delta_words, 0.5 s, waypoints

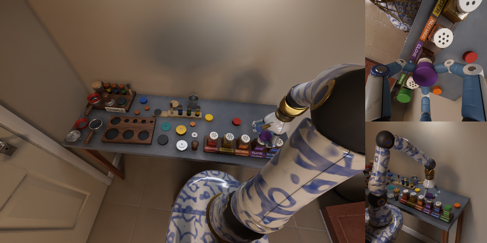R 362 568 325, 0 100 1, 12 -1 99, 40, tips 0 -30 135, 24 12 132, -24 12 132. Base. Camera 1519, 0 81 58, 100 0 0

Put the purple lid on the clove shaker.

R right 2 down 9 tipnear 1 close 14t500502499i493498497m508497497 B500499500
